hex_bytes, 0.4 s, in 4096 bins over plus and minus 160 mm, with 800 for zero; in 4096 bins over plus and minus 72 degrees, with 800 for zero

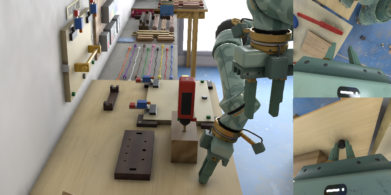R 144 572 882, -34 94 4, -12 0 -99, 20. L 214 315 703, 0 100 0, 98 -1 20, 38. Base. Camera 593, 0 38 92, 100 0 0

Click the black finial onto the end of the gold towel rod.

7E47E965F800800800DE1800800800800800800A6E800800800
